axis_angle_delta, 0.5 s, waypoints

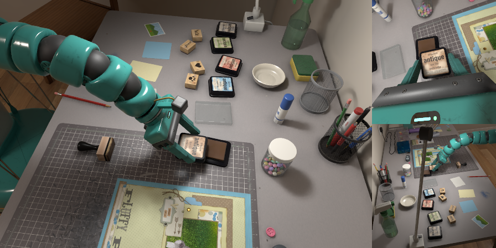R 820 -300 46, 67 -4 -74, -7 -100 -1, 68. Camera 824 -675 592, -3 62 -78, 99 10 4

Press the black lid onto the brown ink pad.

position: 5.8 1.4 -0.2; rotation: -0.11 0.01 -0.99 4.4; gripper: 5.9
